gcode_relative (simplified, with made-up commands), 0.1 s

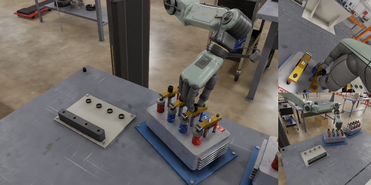R 775 -241 198, -1 -3 -100, 7 -100 3, 10, tips 20 35 148, 22 75 150, 8 54 84, -13 51 74. Base. Camera 1205 -687 703, -69 39 -61, 50 87 -1

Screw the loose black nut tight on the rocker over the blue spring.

G91 G1 X0.0 Y0.0 Z0.0 A0.0 B0.0 C0.0 S3.7
M100 (thumb) -5.7 3.8 0.0
M100 (index) 4.0 -3.2 0.1
